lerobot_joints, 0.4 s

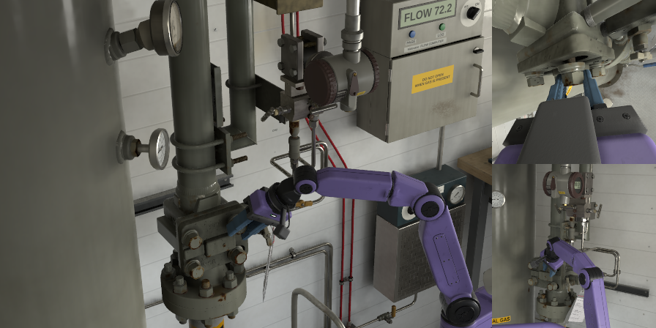R joints -51 34 14 67 -18 56 75, 582 194 1310, 71 -5 -70, -59 -60 -55, 32. Camera 150 1709 2285, 23 -86 -46, -97 -25 -3
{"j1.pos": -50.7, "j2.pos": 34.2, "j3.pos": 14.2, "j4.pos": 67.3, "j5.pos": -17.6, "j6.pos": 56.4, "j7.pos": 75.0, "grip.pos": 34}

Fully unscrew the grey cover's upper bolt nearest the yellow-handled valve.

{"j1.pos": -49.8, "j2.pos": 32.5, "j3.pos": 17.5, "j4.pos": 63.5, "j5.pos": -18.5, "j6.pos": 61.7, "j7.pos": 73.7, "grip.pos": 23}
